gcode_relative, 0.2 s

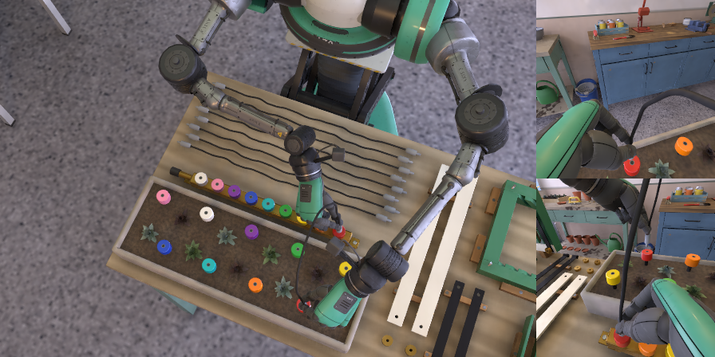R 514 179 100, 0 62 -78, 100 0 0, 0, tips 14 42 126, 16 54 126, 6 45 64, -10 43 56, -22 42 51. L 721 183 175, 2 -57 -82, -100 -1 -2, 0, tips 15 -39 125, 16 -55 127, 6 -45 63, -10 -43 56, -22 -42 51. Base. Camera 903 270 1413, -31 -20 -93, -40 92 -7

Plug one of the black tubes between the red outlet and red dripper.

T1 G91 G1 X0.1 Y-0.5 Z-10.8
T1 M100 (thumb) 0.5 2.0 -1.0
T1 M100 (index) 1.0 -2.3 -1.6
T2 G91 G1 X0.1 Y0.0 Z-0.5
T2 M100 (thumb) -1.2 7.8 3.9
T2 M100 (index) -1.9 -8.1 3.6
T2 M100 (ring) 0.3 -1.0 -1.3
